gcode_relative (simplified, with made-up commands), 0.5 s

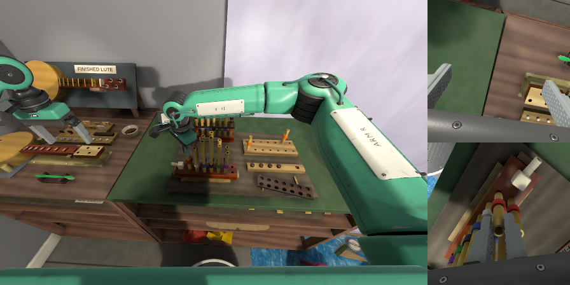R 529 110 1085, 0 0 -100, 74 67 0, 14. L 481 467 1200, 0 0 -100, 0 100 0, 110. Base. Camera 138 3 1520, 72 -1 -70, -1 -100 0

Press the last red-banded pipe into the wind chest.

T1 G91 G1 X0.4 Y-0.1 Z-10.1 A0.0 B0.0 C0.0 S0.0
